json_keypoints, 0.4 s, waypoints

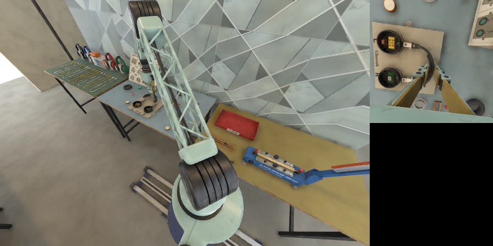R 807 -562 68, 0 0 -100, -1 -100 0, 17. Base. Camera 21 143 792, 34 -57 -75, -86 -52 0
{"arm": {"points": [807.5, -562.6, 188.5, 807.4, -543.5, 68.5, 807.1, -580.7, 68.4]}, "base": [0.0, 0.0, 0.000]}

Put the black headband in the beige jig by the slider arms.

{"arm": {"points": [807.8, -561.8, 184.4, 808.1, -544.7, 64.5, 807.8, -578.2, 64.4]}, "base": [0.2, 0.0, 0.000]}
